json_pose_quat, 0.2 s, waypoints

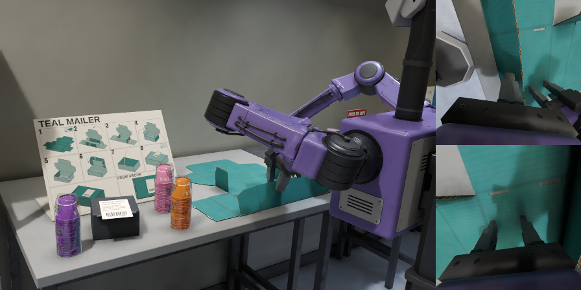R 525 -92 815, 0 0 -100, -100 7 0, 49. L 417 8 864, 31 -2 -95, 87 -40 29, 0. Base. Camera -429 1008 1347, 73 -63 -26, -64 -77 5
{"right": {"position": [0.525, -0.092, 0.815], "rotation": [0.000, 0.683, -0.731, 0.002], "gripper": 0.049}, "left": {"position": [0.417, 0.008, 0.864], "rotation": [0.094, 0.827, 0.540, 0.125], "gripper": 0.000}, "base": [0.000, 0.000, 0.000]}

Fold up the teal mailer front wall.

{"right": {"position": [0.525, -0.092, 0.805], "rotation": [0.001, 0.684, -0.730, 0.001]}, "left": {"position": [0.445, 0.005, 0.843], "rotation": [0.096, 0.828, 0.538, 0.126]}}
